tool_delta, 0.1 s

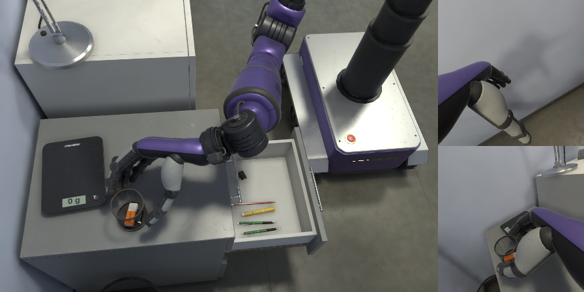R -172 894 341, -48 61 -63, -80 0 60, 97, tips 27 19 218, 37 142 219, 7 143 219, -22 144 213, -48 147 191. L 757 624 318, 0 100 0, -11 0 99, 168, tips 26 19 216, 37 -182 218, 7 -183 219, -22 -184 213, -49 -181 180. Camera 1578, 4 87 49, 100 -5 0

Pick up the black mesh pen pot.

R499501508500500500492t500504500i500495500m500495500r500495500l500496500 L500500500500500500500
